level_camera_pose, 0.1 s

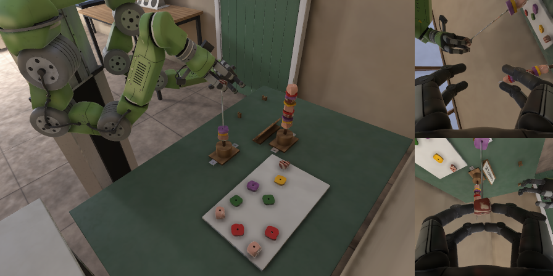R 32 365 698, 66 71 24, -34 0 94, 23, tips 18 -20 131, 18 19 131, -18 7 128, -18 -7 128. L 59 456 877, 16 -28 -95, 60 79 -13, 60, tips 18 38 139, 18 -38 138, -18 -38 138, -18 38 139. Base. Camera 670, -5 65 76, 100 7 0
R508591424566571524466500594023t500500500i500500500m500500500r500500500 L515614469516472405560579487060t500500500i500500500m500500500r500500500 B500500500

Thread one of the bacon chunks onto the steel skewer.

R508595425566571524466500594008t500505498i500491496m500500499r500501499
